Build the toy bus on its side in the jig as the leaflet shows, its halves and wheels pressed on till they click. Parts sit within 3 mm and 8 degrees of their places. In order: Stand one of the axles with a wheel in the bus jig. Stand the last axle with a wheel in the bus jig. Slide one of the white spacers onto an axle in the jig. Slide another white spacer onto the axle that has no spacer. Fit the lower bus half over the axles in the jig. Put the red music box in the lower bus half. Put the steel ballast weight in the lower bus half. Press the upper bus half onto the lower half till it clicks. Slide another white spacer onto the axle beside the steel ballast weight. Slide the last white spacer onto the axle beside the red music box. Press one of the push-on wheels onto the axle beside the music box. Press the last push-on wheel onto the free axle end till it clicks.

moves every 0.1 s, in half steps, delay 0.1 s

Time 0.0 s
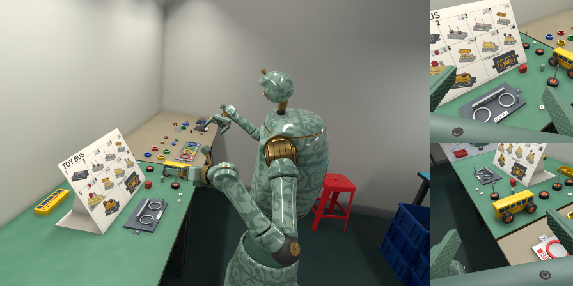C521 R510626619451532419413491549110e599639643 L480615462429532562570526567110e571643406

hold
R502494500e507488505 L502494500
R502482500e516464514 L502482500e505476491
R502468500e521440519 L504466499e508456487
R502456500500500502500e519428519 L504456499500500502500e508446485
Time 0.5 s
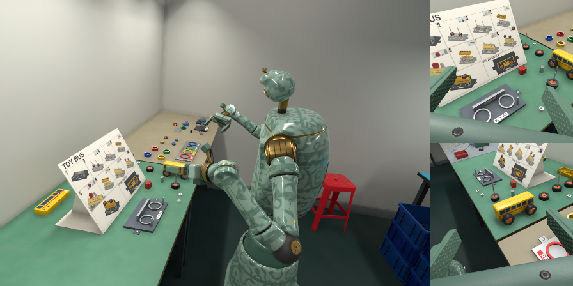C521 R510622619451532419413491549110e601632645 L480611462429532562570526567110e571638404

R502446500e517426519 L502448500e499442484
R500448500e512434514 L500450500e498446486
R500458500e510442509 L500458500e501450492
R500462500e509446507 L500462500e503454493
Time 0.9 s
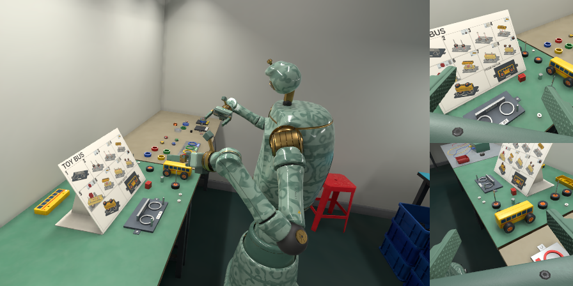C521 R510611619451532419413490549110e604617649 L480600462428531562570526567110e571626401

R500462500e507446507 L500460500e501454494
R500462502e507446505 L500462500e503454493
R500460500e507444505 L500460498e503452493
R500460500e507442507 L500460498e503452493
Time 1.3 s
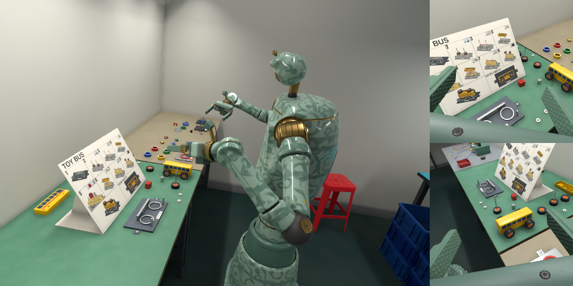C521 R510602619451532419413490549110e606605650 L480592462428531562570526567110e572615400

R500462500e507442507 L500464500e503452493
R500474500e507448505 L500474500500500498500e507456495
R500488500500500498500e505464503 L500488500e508472497
Re503482504
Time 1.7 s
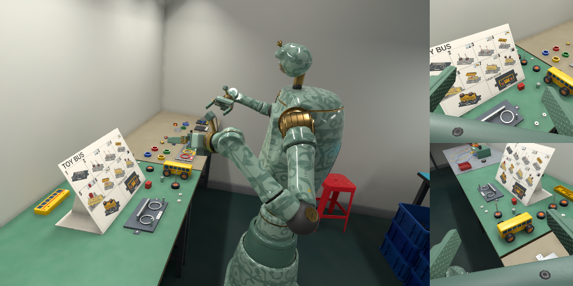C521 R510596619451532419413491549110e607594651 L480586462429532562570525567110e573606399

hold
hold
hold
hold
E499510
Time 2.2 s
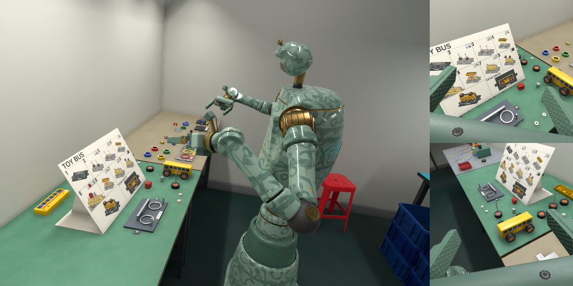C521 R510597619451532419413491549110e607593651 L480586462429532562570525567110e573606399

L500498500 E496528
E494543
E494542
hold
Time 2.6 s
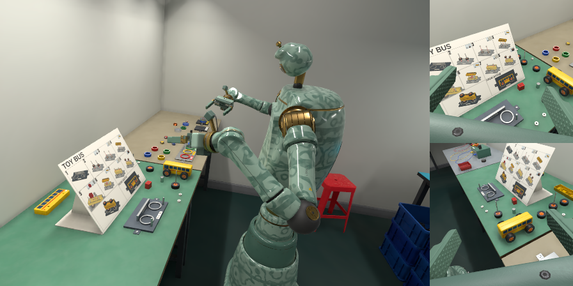C521 R510597619451532419413491549110e607593651 L480586462429532562570525567110e573606399

hold
hold
hold
hold
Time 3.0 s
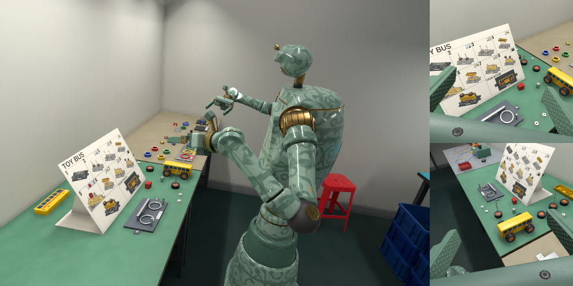C521 R510596619451532419413491549110e607593651 L480586462429532562570525567110e573606399

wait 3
L501496508500504502500
L504494522503508504500e493496497
L509490535507514503500e491492496
L513484548511520504500e485490495
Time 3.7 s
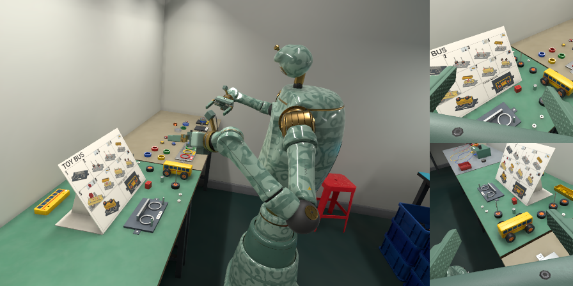C521 R510596619451532419413491549110e607593651 L481585467432529567573525563110e572605398

L519480559513524506500e480488494
L523478567517528505500e478486494
L526474570521530504500e474482493
L529470568525528501500e474478491
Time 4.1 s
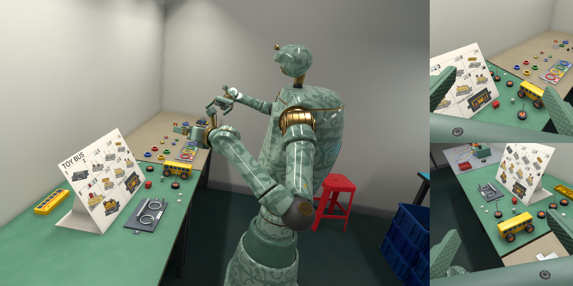C521 R510596619451532419413491549110e607593651 L485580481446517583584521550110e567602396

L528470564528526499500e473476489
L523470557530522496500e471472489
L515474546531516492500e471470489
L502482534532506486500e474468491
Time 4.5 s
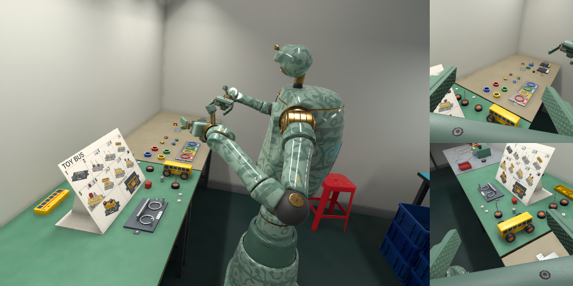C521 R510597619451532419413491549110e607593651 L490574494461499592592508539110e560595394

L488494523528498478500e478466490
L473510509524488475500e480462490
L460530493517478470500e484458489
L449554479507472464500e486456488
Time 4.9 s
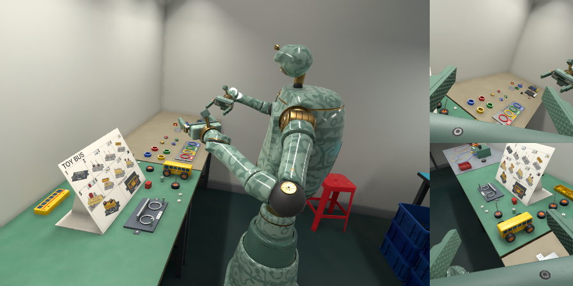C521 R510597619451532419413491549110e607593651 L484576496451491587587483547110e556587392

L446576463499466462500e490454488
L449596445491458461500e494454489
L458612429482456459500e498452488
L471622412473456456500
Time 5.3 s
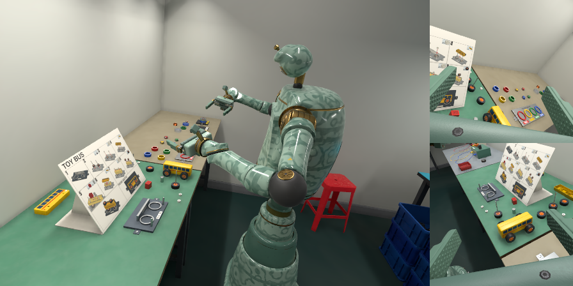C521 R510597619451532419413491549110e607593651 L473597485429514569561464571110e554577389

L487626399467456457500
L506624391465458458500
L525616387463462456500
L538600387464468458500
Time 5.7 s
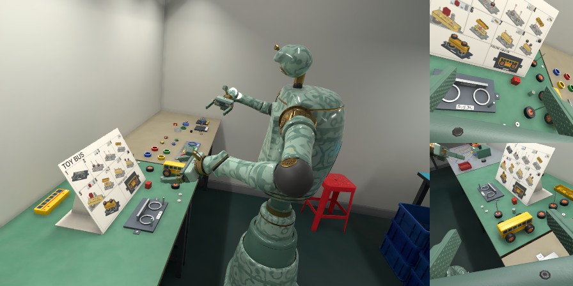C521 R510596619451532419413491549110e607593651 L474625461423553536524472593110e556569387

L547586393466472462500
L553572404471476465500
L552556419474482468500
L546542434479484474500e510488498
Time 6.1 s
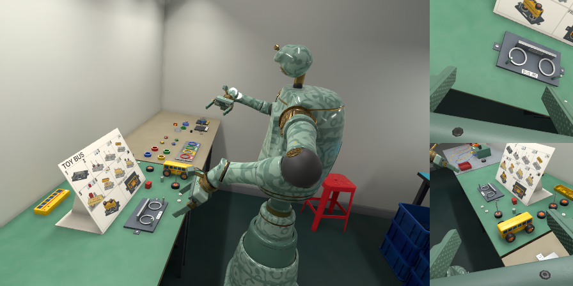C521 R510596619451532419413491549110e607593651 L485641440437577508502491600110e558562386

L540530452484488481500e512494498
L525516469491494487500
L513508485497496493500
hold
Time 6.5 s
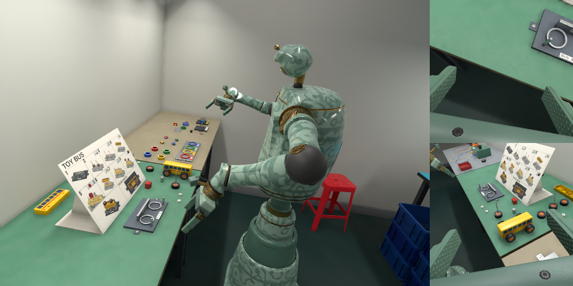C521 R510596619451532419413491549110e607593651 L491646432446584498496500600110e560560386

hold
hold
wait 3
R498498500
R495496495498500502500
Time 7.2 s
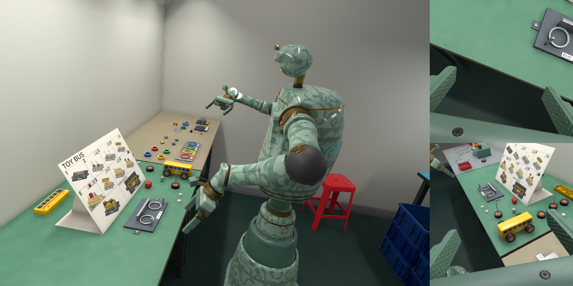C521 R510596619451532419413491549110e607593651 L491646432446584498495500600110e559561386

R490492488497502505500e498496502
R484486479495502507500e499488506
R479480474494504509500e497486507
R472478471490506510500e495484507
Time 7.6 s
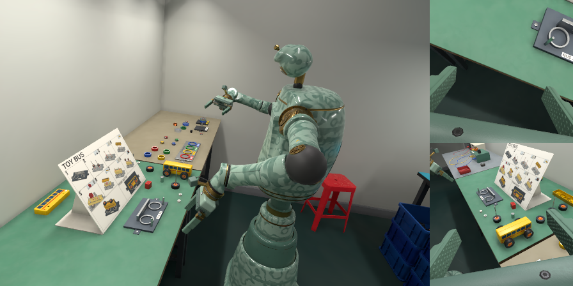C521 R507594616449528419414489550110e606591652 L491646432446584498495500600110e560561386

R469476467486508511500e495482507
R467476466483514509500e496478509
R464478470481518506500e496476509
R463484477480522502500e496474509
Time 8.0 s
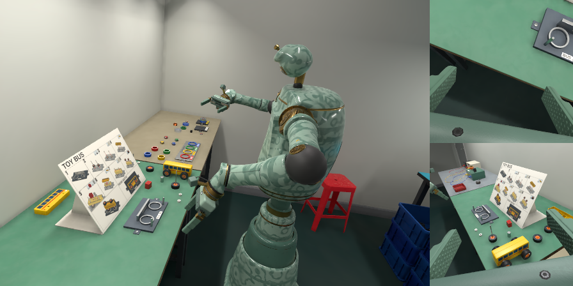C521 R500589608441515421419489558110e605586654 L491646432446584498495500600110e559561386

R462494485479528496500e498470511
R462508495478534490500e500468510
R467522508479538484500e500468508
R474542523483544477500e503466507
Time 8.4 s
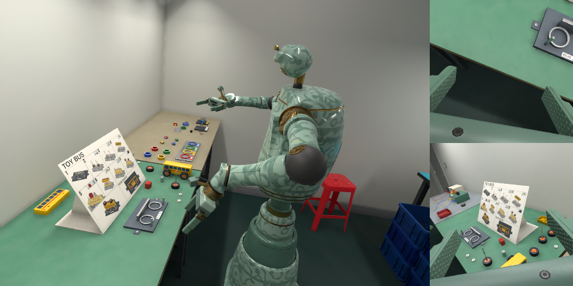C521 R492589606425507434434504575110e604579656 L491646432446584498495500600110e560561386

R484562536486548470500e503464507
R499578547491550465500
R515594556496550458500
R534604563502548455500
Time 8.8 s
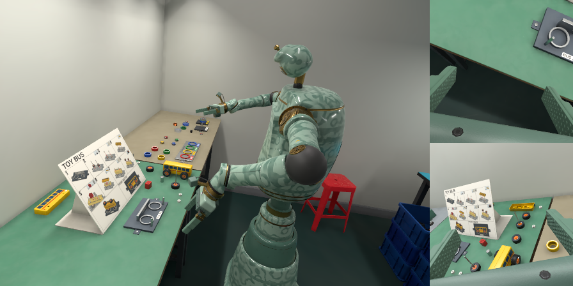C521 R489604614410523463469524592110e605572658 L491646432446584498495500600110e560561386

R555606565505546452500
R573602563509544451500
R587594561511540451500
R594584553511534453500
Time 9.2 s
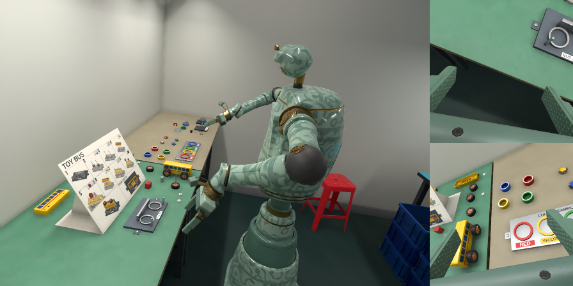C521 R502627628417556495511523597110e608565658 L491646432446584498495500600110e560561386

R594572545512528457500
R591556538511524461500
R579540530510518468500e510488498 Le500498500
R563530521509514474500
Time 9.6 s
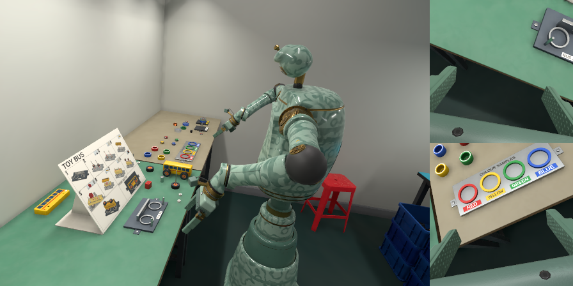C521 R523642638440578516535508593110e611561658 L491646432446584498495500600110e559560386

R541518514505510483500
R524510508502504489500
hold
hold
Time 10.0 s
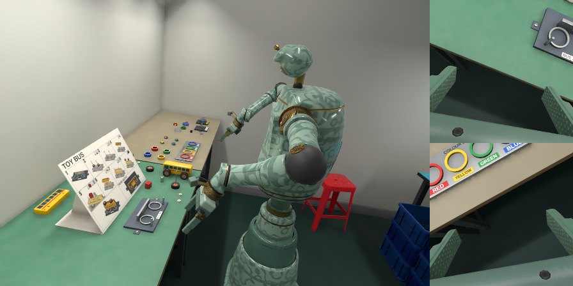C521 R531646640450584522541500591110e611560658 L491646432446584498495500600110e559560386

hold
hold
L498500523500504500500
L495500548498508500500
L491500573498514502500
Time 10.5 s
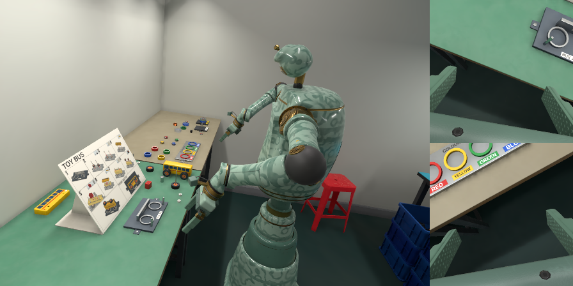C521 R531646640450584522541500591110e611560658 L491646436446584499497500600110e558565386

L489500592500516502496
L489500602500518502500
L490500608500520502482e450578538
L488500608500520502500
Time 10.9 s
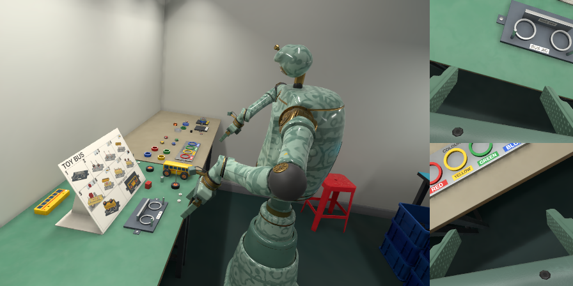C521 R530646640450584522541500591110e611560658 L488646456445583506510500599092e548581392

L486500609500518502478
L488500608502518502500
L490500608502520502481
L490500608500520502500
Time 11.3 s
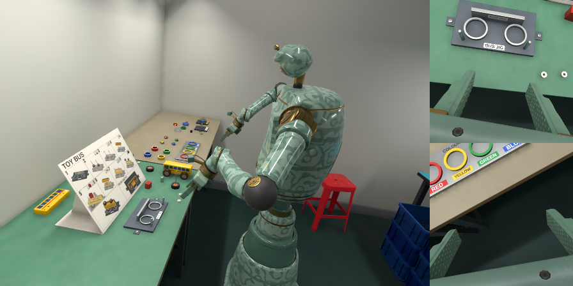C521 R530646640450584522541500591110e611560658 L486646481445582514525500597052e537597406

L488500608501520504493
L488500608503518504500
L490500608502518502500
L490500608500520502500
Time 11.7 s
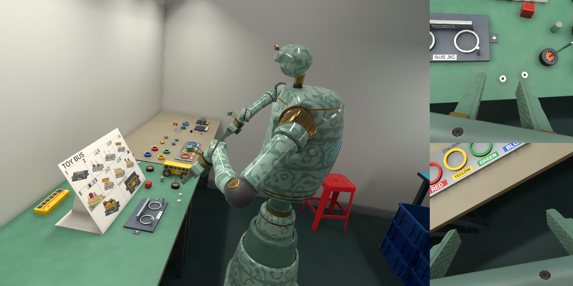C521 R530646640450584522541500591110e611560658 L483647505446581523539500592040e527606424

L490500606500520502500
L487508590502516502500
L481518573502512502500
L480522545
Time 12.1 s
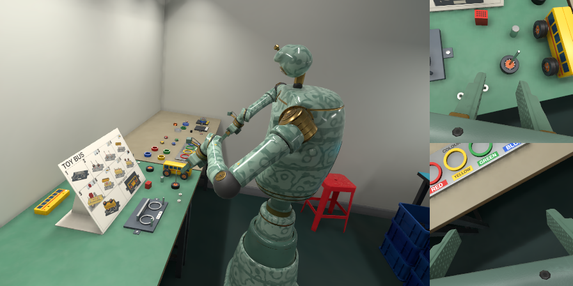C521 R530646640450584522541500591110e611560658 L480648527449581530551500586040e521610441

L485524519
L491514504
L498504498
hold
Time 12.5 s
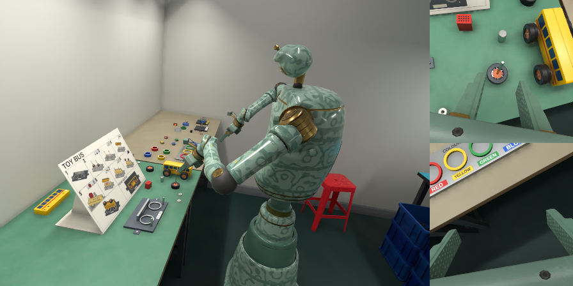C521 R530646640450584522541500591110e611560658 L477652532449580531552500585040e520610444

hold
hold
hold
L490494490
